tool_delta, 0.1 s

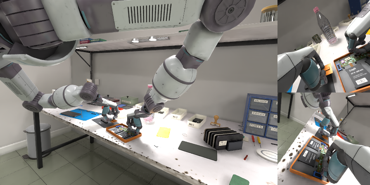R -19 356 750, -6 99 8, -59 -10 80, 0, tips 23 49 131, 28 65 133, 8 54 84. L -163 329 863, 11 99 11, -62 15 -77, 0, tips 24 -46 133, 27 -72 137, 9 -56 79. Base. Camera 362, 1 16 99, 100 -4 0

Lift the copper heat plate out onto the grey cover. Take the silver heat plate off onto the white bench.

R499500497500500500503t501492502i498510502m500500503 L480504518500500500501t503484491i504518488m500500500 B500500500
